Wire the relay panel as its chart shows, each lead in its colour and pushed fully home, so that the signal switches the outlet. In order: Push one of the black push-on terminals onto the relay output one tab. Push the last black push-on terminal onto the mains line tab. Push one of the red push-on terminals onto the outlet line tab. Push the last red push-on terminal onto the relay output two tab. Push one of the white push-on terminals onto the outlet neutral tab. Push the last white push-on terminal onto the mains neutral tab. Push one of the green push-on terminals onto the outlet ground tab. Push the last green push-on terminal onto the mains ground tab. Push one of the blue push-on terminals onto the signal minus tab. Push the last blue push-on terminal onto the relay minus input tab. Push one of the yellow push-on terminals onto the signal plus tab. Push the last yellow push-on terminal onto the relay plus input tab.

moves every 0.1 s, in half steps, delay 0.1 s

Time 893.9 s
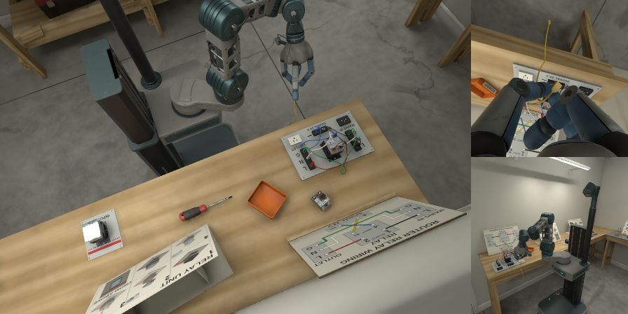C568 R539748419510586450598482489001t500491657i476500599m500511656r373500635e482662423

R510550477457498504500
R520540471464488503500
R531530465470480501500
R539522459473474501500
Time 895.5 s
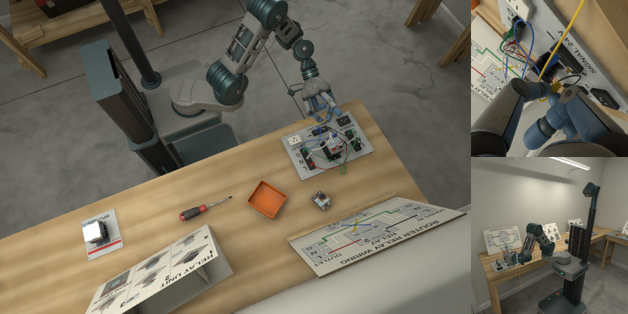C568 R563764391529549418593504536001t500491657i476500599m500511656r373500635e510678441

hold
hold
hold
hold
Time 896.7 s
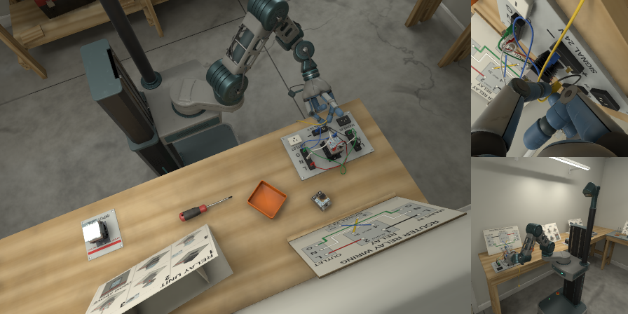C568 R564764391530549418593504537001t500491657i476500599m500511656r373500635e511679440

hold
hold
hold
hold
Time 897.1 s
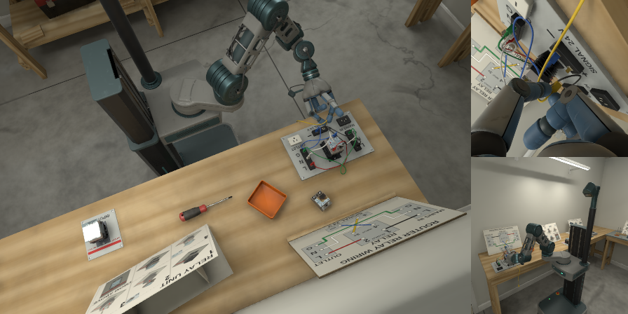C568 R564764391530549418593504537001t500491657i476500599m500511656r373500635e511679440

hold
hold
R498506501498496497500
R496512501495492494500
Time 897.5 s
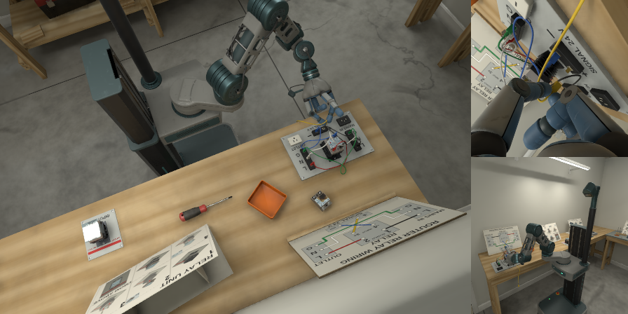C568 R564764391530549418593504537001t500491657i476500599m500511656r373500635e511679440

R496514501
R498514501
R501514502
R500512500e503512498
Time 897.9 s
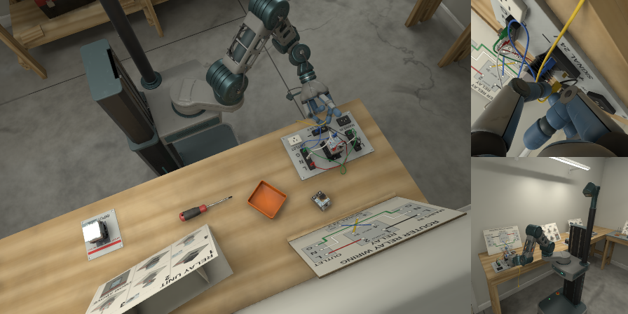C568 R563767391534546418592502540001t500491657i476500599m500511656r373500635e512680443

R500508497
R501506494
hold
R502502499
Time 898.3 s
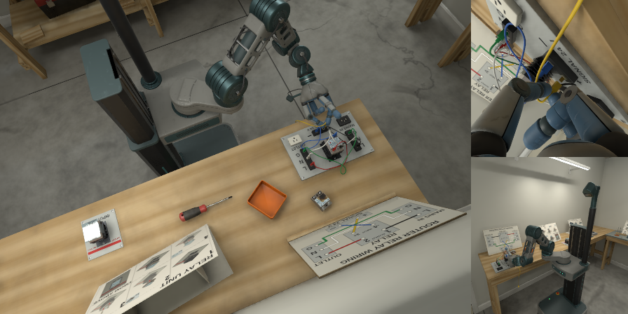C568 R564769390534546418592502540001t500491657i476500599m500511656r373500635e513682442

R500500497
hold
hold
hold
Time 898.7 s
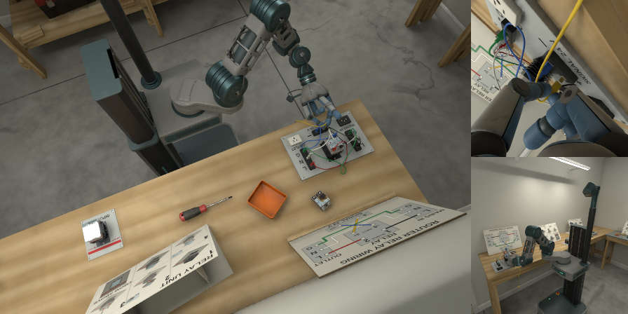C568 R564769390534546418592502540001t500491657i476500599m500511656r373500635e513682442

hold
R500502500
hold
R500504500
R500504500
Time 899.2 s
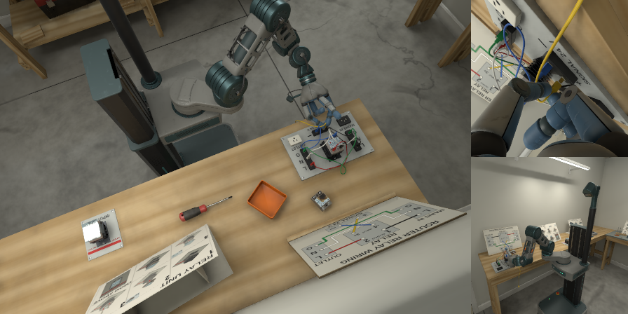C568 R564770390534546418592503540001t500491657i476500599m500511656r373500635e513682442

R500504500
R500506500
R500508500t500499500
hold
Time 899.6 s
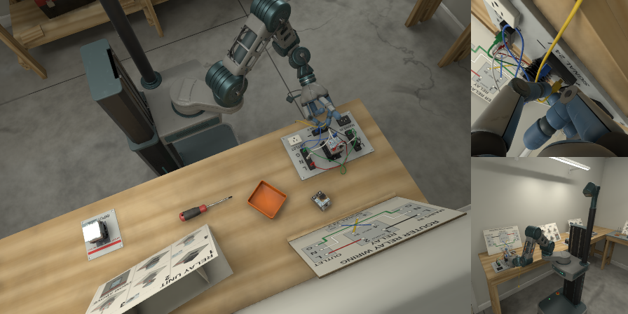C568 R564770390534546418592502540001t500491657i476500599m500511656r373500635e513683443

R500506500t500498501
Rt500502500
Rt500505498
Rt500508496
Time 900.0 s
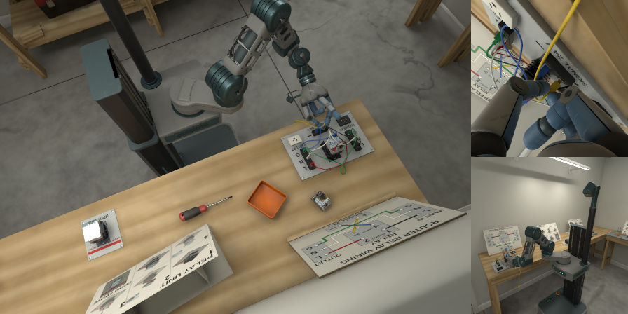C568 R564771390534546418592502540001t500487659i476500599m500508654r373500635e514683443

hold
hold
R504504499501504514500
R508504497501508524500
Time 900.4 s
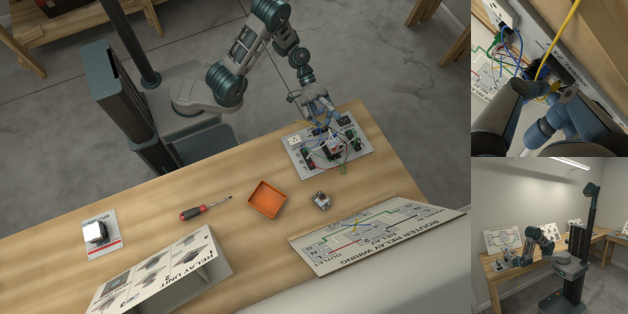C568 R564771390534546418592502540001t500489658i476500599m500508654r373500635e513683443

R508506497501508520500
R503508498
R499510498t500503499
R499514498t500505498
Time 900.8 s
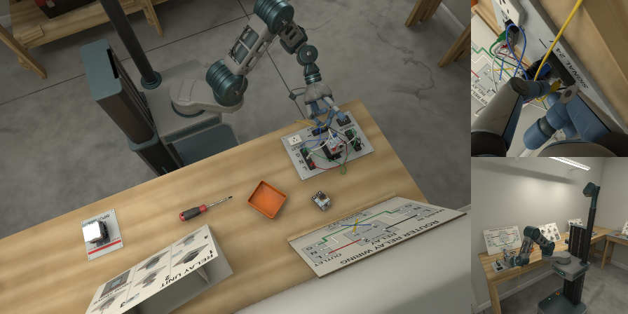C568 R565771390525549417593513536001t500488658i476500599m500508654r373500635e516684442

R499518498t500507497
R499520498t500510495
Rt500512494
Rt500515492
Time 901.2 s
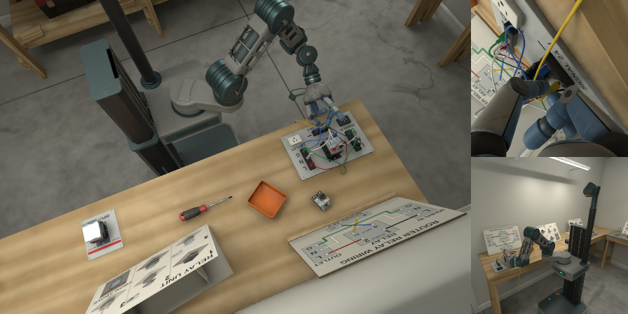C568 R564771390525549416593512535001t500488659i476500599m500508654r373500635e516685443

hold
hold
hold
R502512499
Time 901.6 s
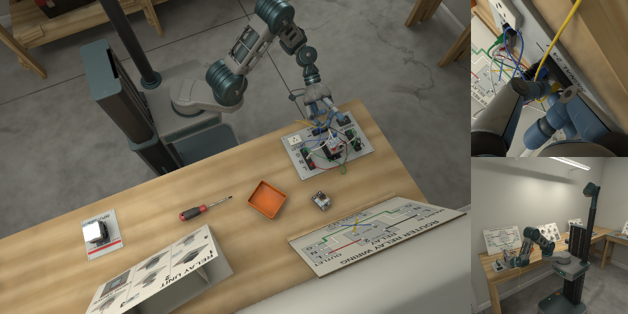C568 R564772390525549417593513535000t500490658i476500599m500509654r373500635e517685443

R502514499
hold
Rt500502499
R502508499t500503499
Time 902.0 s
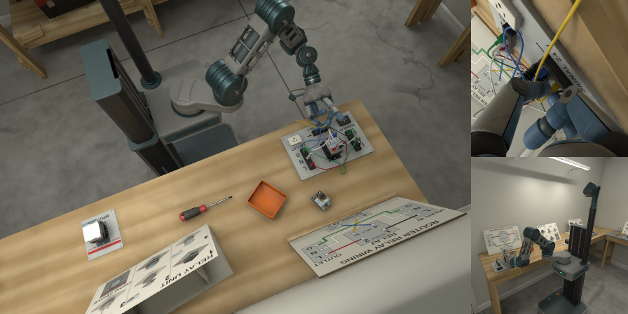C568 R564772390525549417593513535000t500489658i476500599m500509654r373500635e517685443

R500504497t500504498
R500500497t500507497
R499498498t500510495
R499496498t500512494
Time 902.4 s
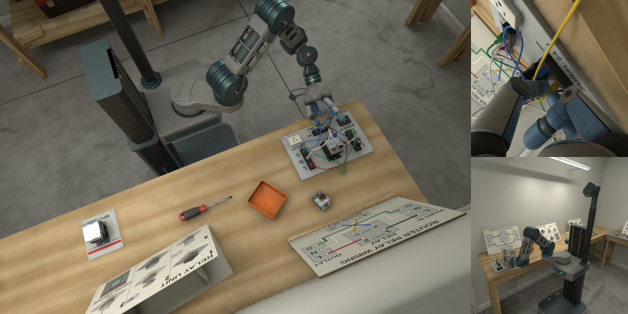C568 R565772390525550417593513536001t500488659i476500599m500508654r373500635e516685442

hold
hold
hold
hold
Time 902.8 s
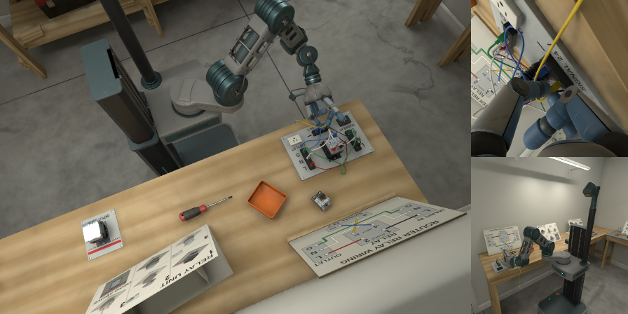C568 R565772390525550417592513536000t500489658i476500599m500509655r373500635e516684442

hold
R500500500
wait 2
Rt500490499m500506500r509500508
Rt500491499r513500511
Rt500491499m500506500r514500511
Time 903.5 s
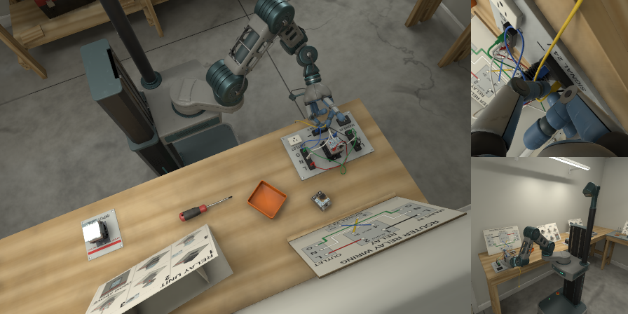C568 R565772390525550417593513536002t500488658i476500599m500509654r375500636e516684442

Rm500508501r514500510
Rt500500501m500506502r514500509
Rt500502502m500504502r513500507
Rt500504503m500501502r509500505
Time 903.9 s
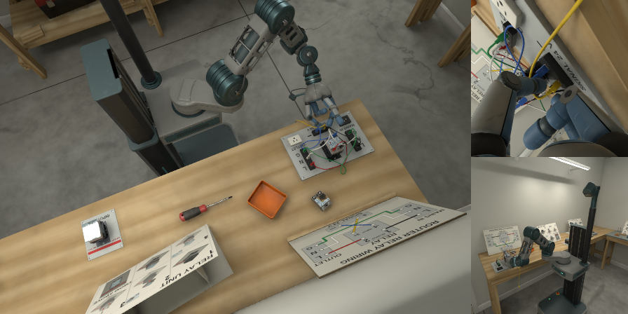C568 R565772390525550417592513536017t500482656i476500599m500518655r391500650e516684442

Rt500502501r507500503
Rm500499501r507500503
Rt500499499
Rr505500501
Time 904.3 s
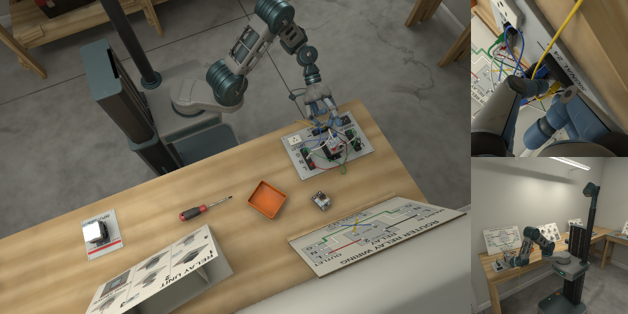C568 R565772390525550417593513536015t500485658i476500599m500519657r402500655e516684442

Rr504500501
Rr504500501
Rr505500501
R498498501r505500501
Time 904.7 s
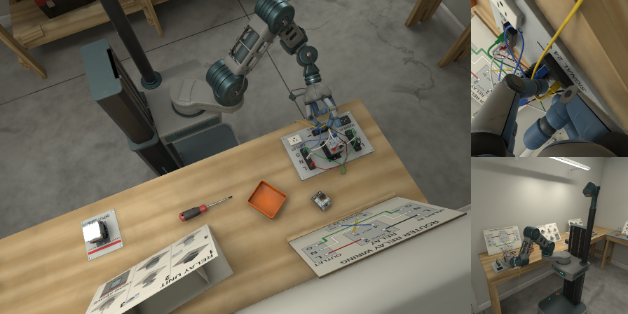C568 R565772390525550417593513536015t500485657i476500599m500518657r407500656e516684442

R498496507r505500501
R494490515r505500501
R493486523r505500500
R491480530r505500500
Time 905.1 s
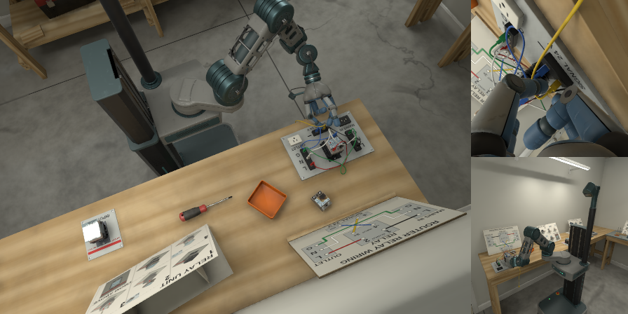C568 R564771392525550417593513536015t500484658i476500599m500518657r413500657e515684443

R490474536r505500500
R488468543r506500500
R488466543r506500500
R489472534r506500500
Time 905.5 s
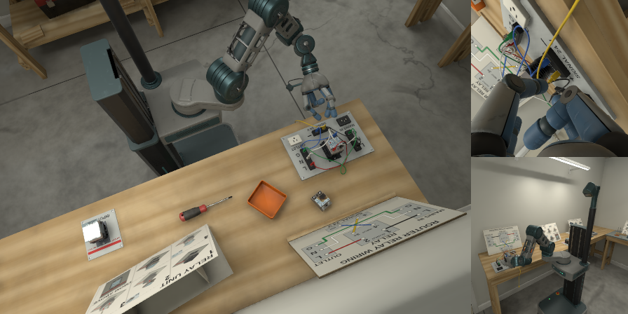C568 R562765399525550417592513536015t500484658i476500599m500518657r419500658e511680446

R493482523r506500500
R497490512
hold
hold
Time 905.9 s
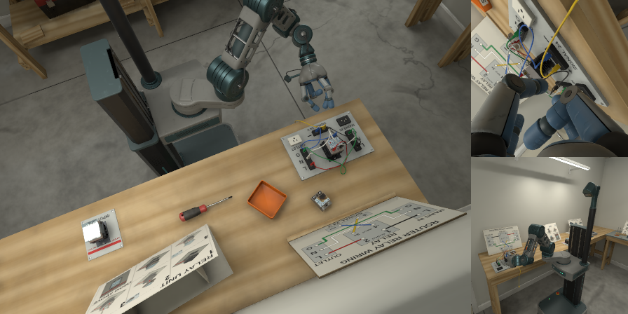C568 R560761405525550417592513536015t500484658i476500599m500518657r426500658e508678449

hold
hold
Rt500490500m500507500r511500500
Rr516500501
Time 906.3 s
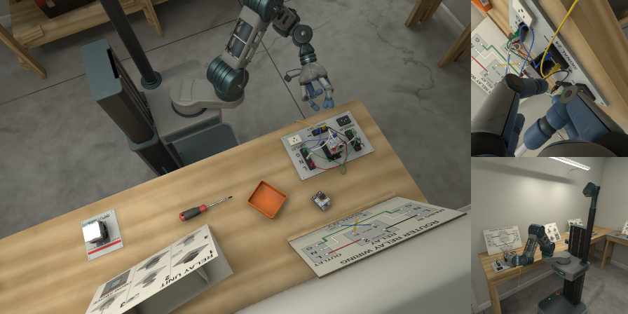C568 R560761405525550417593513536015t500484658i476500599m500518657r427500658e508678449

Rm500507500r506500503
Rr516500500
Rr516500499
Rr516500499
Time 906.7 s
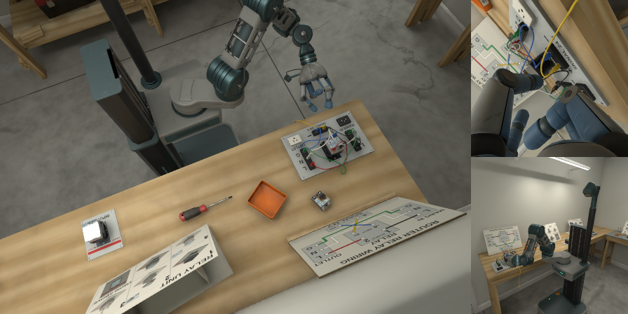C568 R560761405525550417593513536032t500474658i476500599m500525657r439500660e508678449

Rr516500498
Rr516500497
Rr515500496
Rr515500496
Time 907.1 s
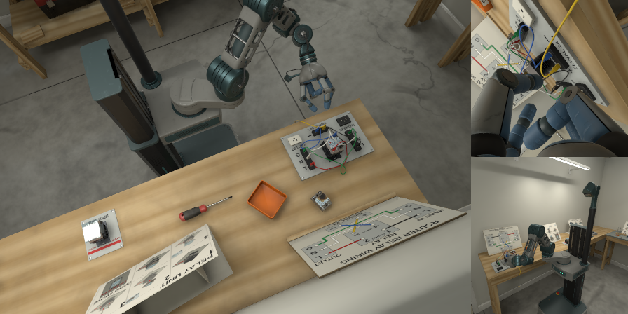C568 R560761405525550417593513536033t500474658i476500599m500526657r459500657e508678449

Rr515500495
Rr514500495
Rr513500495
R498504504r512500495
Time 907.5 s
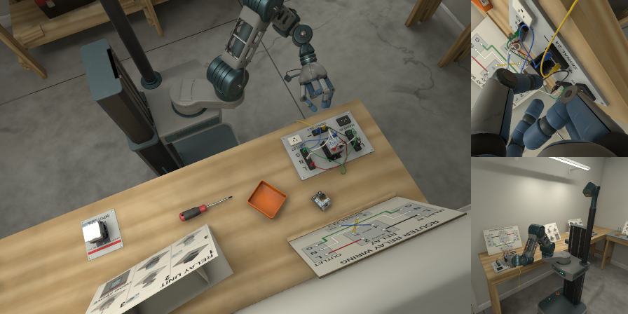C568 R560761405525550417593513536033t500474658i476500599m500526657r477500652e508678449

R493508513502502499500r511500496
R485516530503504495500r510500496
R476524544505506491500r510500496
R470534555507508489500r510500495
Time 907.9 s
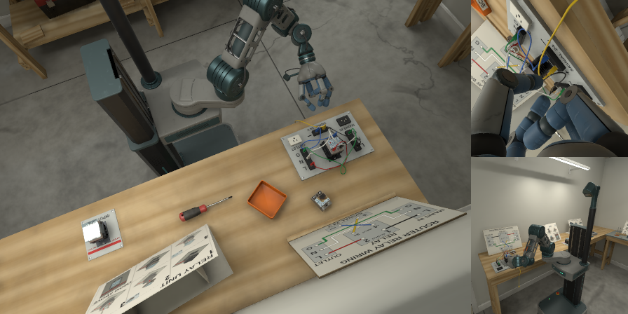C568 R559763408525550417593511535033t500474658i476500599m500526657r490500647e508679451

R469540561507510489500r510500495
R471550556508512491500r509500495
R478562546508516494500r509500495
R485576532508520497500r509500495
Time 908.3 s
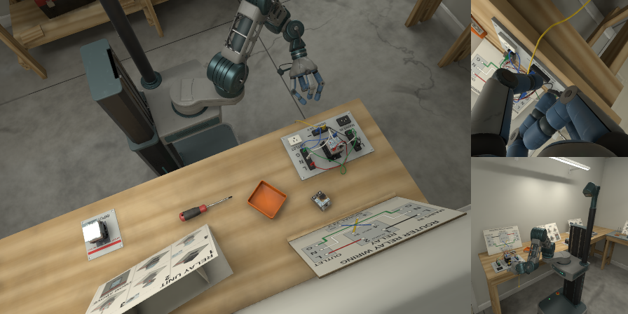C568 R552773421522553418596501527033t500474658i476500599m500526657r502500641e507685463

R492590522506524501500r509500494
R494596515504524502500r508500494
R496598511503524500500
R498598504503524500500r504500497
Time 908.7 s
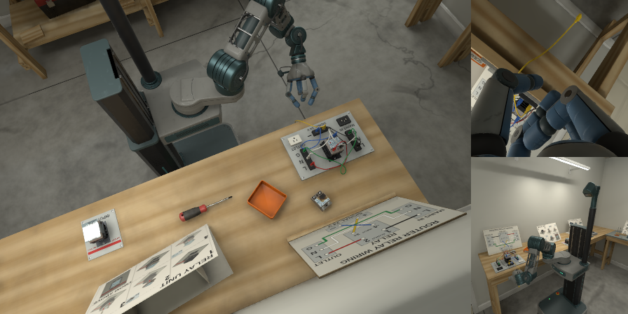C568 R550789425510555417599500512033t500474658i476500599m500526657r510500636e514696469

R503598498503524500500
R508596488500526500500
R510594484500526500500
R509588480498524501500
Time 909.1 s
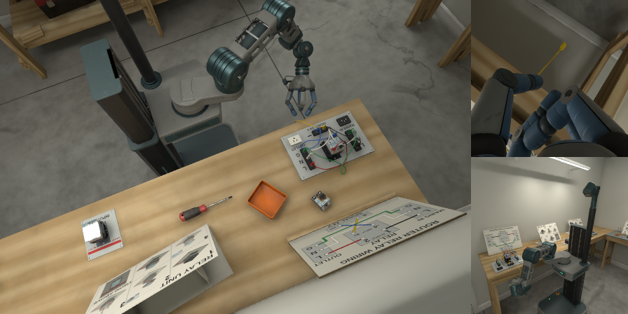C568 R550810425494555416600500493033t500474658i477500598m500526657r511500635e523717472

R509580475497522500500
R503566472497518500500
R499550470497516500500
R496532473497512500500
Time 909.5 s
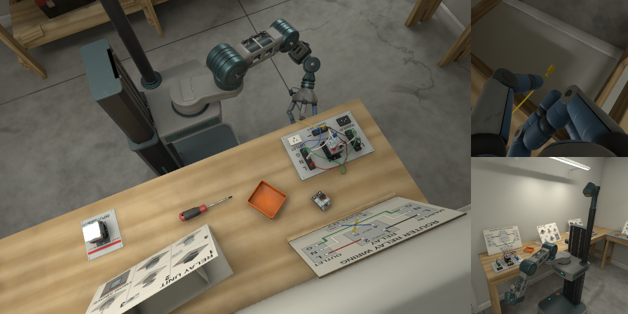C568 R550827420479553417597501476033t500474658i477500598m500526657r511500635e528741469

R497522480499508498500
R498512488
R499504496
hold
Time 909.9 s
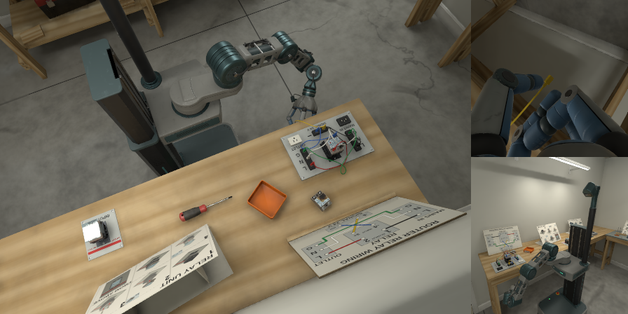C568 R549832415474552419595500469033t500474658i477500598m500526657r511500635e528750465

R500500500500500500500
hold
R500500500
hold
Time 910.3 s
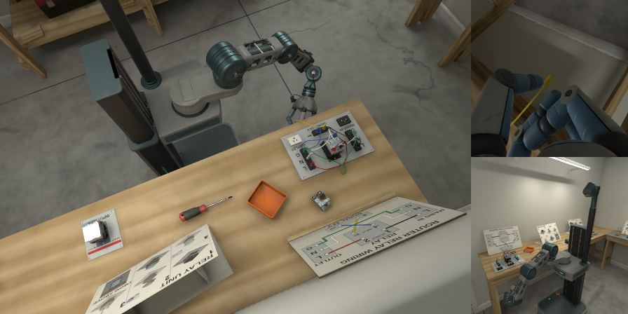C568 R549832415474552418595500470033t500474658i477500598m500526657r511500635e528750465

hold
R499500496
R497502490500502500500
R494506479
R492508473499504498500
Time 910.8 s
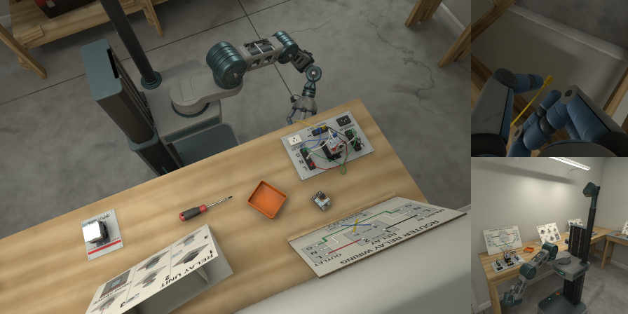C568 R549832414474552419595500469033t500474658i477500598m500526657r511500635e528750465

R489508470499504498500
R490508472499504498500
R494506477
R496504485
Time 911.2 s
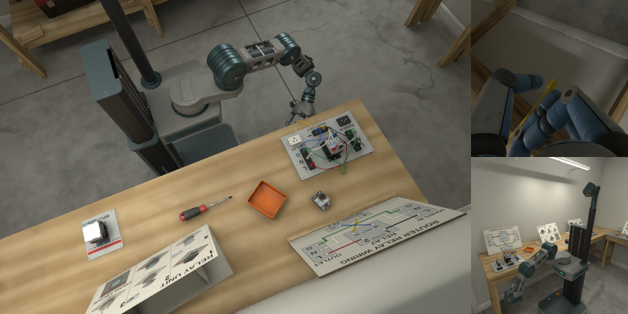C568 R547834408472551419594499467033t500474658i477500598m500526657r511500635e530748461

R498500494
R499500498
hold
hold
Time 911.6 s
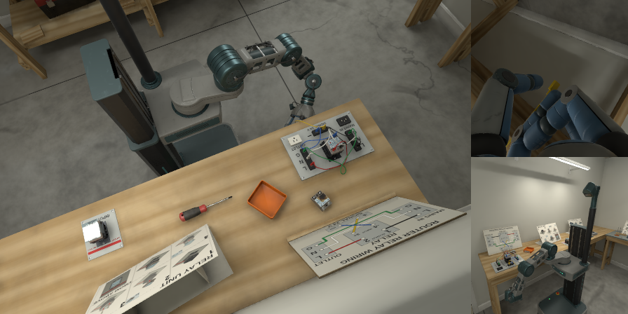C568 R546834406472551419594499466033t500474658i477500598m500526657r511500635e531747460

Rt500509502m500493501
Rm500492500
Rt500510501m500491499
Rt500510498m500489496
Rm500488496
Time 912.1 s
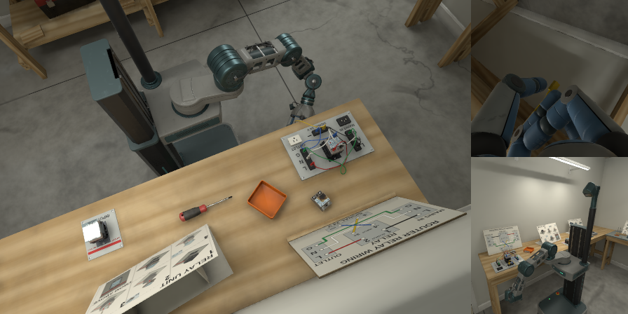C568 R546834406472551419594499466018t500483660i477500598m500519658r511500635e531747460

Rm500489496
Rt500502499m500490496
Rt500504499m500489495
Rt500506498m500489495
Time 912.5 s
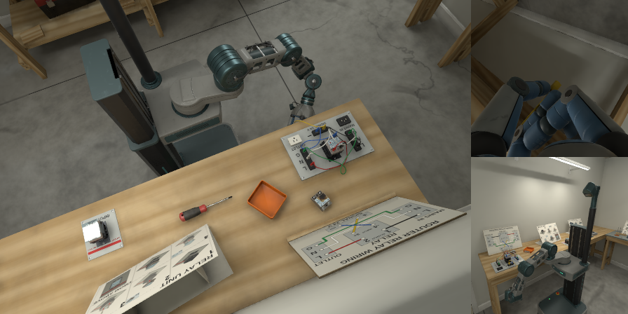C568 R546834406472551419594499466002t500488658i477500598m500510655r511500635e531747460

Rt500509496
Rt500511494
Rt500513493
Rt500514492
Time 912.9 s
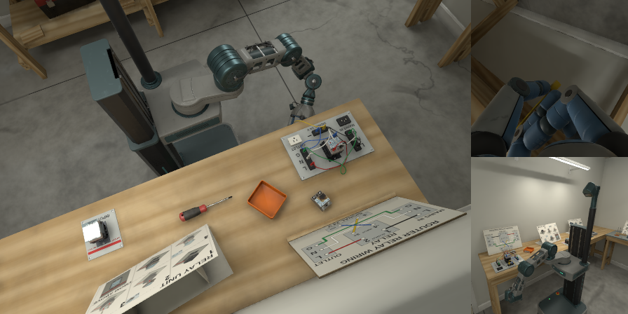C568 R546834406472551419594499466000t500488659i477500598m500508655r511500635e531747460

R501498502500500503500
R501496504501496504500
R499492511502492509500
R499486518503486510500
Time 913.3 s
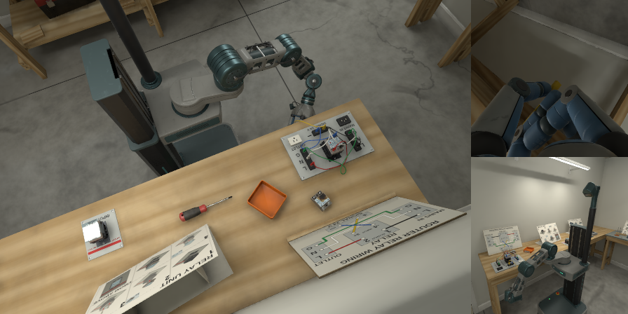C568 R546834407472551419595500467000t500490657i477500598m500510656r511500635e531748460

R501478527503484513500
R501468533503486513500
R501460537499490511500
R504450540496494508500
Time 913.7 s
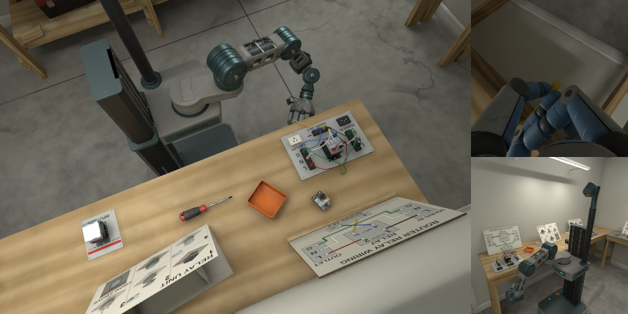C568 R546830412476550417597509477000t500491657i477500598m500510656r511500635e530742465

R504442540498494507500
R503432536504490505500e490428516
R501420530510484503500
R499408521517478499500
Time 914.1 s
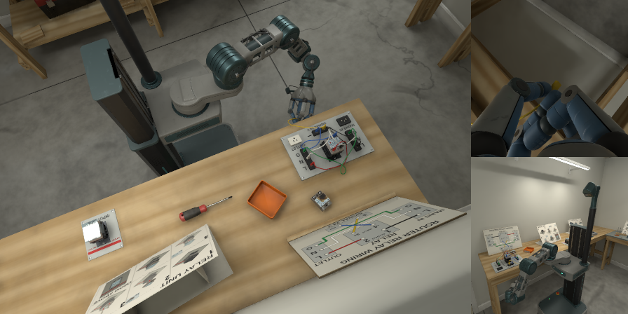C568 R548818420479549416598514484000t500491657i477500598m500510656r512500635e527733471

R497404518522474498500
R494400515522474498500
R496400511518474496500
R499400508511474491500
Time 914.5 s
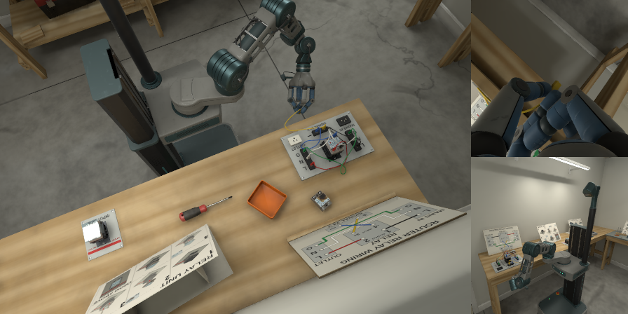C568 R547798425495561421599514504000t500491657i477500598m500510656r512500635e519701466

R498402504506476488500
R498402501499478486500
R500402497496480482500
R500402497493480482500
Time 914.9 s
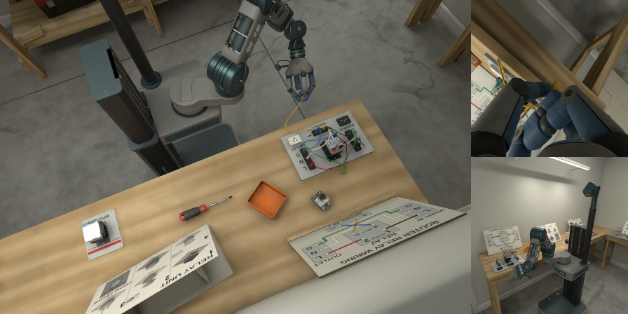C568 R548777426515565425597505523000t500491657i477500598m500510656r512500635e505680458

R503408488493484482500
R508416478494492487500
R513428464497498490500
R518440455498504494500
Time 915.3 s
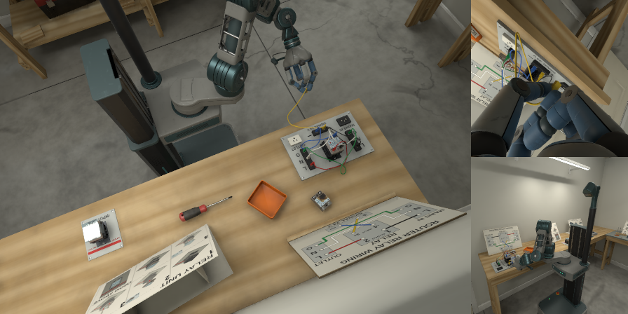C568 R549758423531560426594494534000t500491657i477500598m500510656r512500635e494670449

R516454456499506496500
R514470469500506497500
R508482481
R504492492
